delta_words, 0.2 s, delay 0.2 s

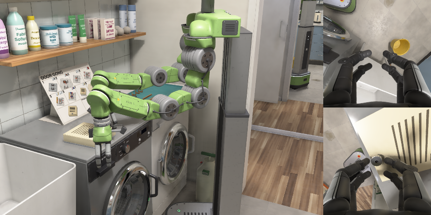R -271 659 1524, 5 100 5, -73 0 68, 31, tips 18 -24 146, 18 24 147, -18 23 146, -18 -23 146. L -217 624 1126, 2 100 -9, 14 -9 -99, 25, tips 18 20 146, 18 -20 147, -18 -20 146, -18 20 146. Base. Camera 1573, 0 34 94, 100 0 0

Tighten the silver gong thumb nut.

R right 0 tipaway 0 close 10t500505500i500495500m500496500r500504500 L right 0 tipaway 0 close 1t500500500i500500500m500500500r500500500 B500500500
